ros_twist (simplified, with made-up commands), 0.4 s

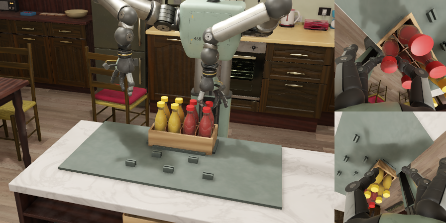R 479 -301 270, -1 1 -100, -72 -69 0, 53, tips 0 -36 145, 23 102 129, 0 35 147, -23 103 129. L 386 50 192, -3 4 -100, 69 -72 -5, 19, tips 0 18 143, 23 -78 145, 0 -19 145, -23 -79 145. Base. Camera 1870 228 824, -89 -22 -41, -25 97 1

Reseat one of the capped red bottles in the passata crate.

right_twist: {linear: {x: 0.001, y: -0.001, z: -0.001}, angular: {x: 0.00, y: 0.00, z: 0.00}}
right_gripper: {position: 0.053}
right_thumb: {thumb_x: 0.000, thumb_y: 0.000, thumb_z: 0.000}
right_index: {index_x: 0.000, index_y: 0.000, index_z: 0.000}
right_middle: {middle_x: 0.000, middle_y: 0.000, middle_z: 0.000}
right_ring: {ring_x: 0.000, ring_y: 0.000, ring_z: 0.000}
left_twist: {linear: {x: 0.002, y: 0.000, z: -0.004}, angular: {x: 0.00, y: 0.00, z: 0.00}}
left_gripper: {position: 0.020}
left_thumb: {thumb_x: 0.000, thumb_y: 0.066, thumb_z: 0.030}
left_index: {index_x: 0.000, index_y: 0.000, index_z: 0.000}
left_middle: {middle_x: 0.000, middle_y: -0.101, middle_z: 0.057}
left_ring: {ring_x: 0.000, ring_y: 0.000, ring_z: 0.000}
cmd_vel: {linear: {x: 0.000, y: 0.000}, angular: {z: 0.000}}
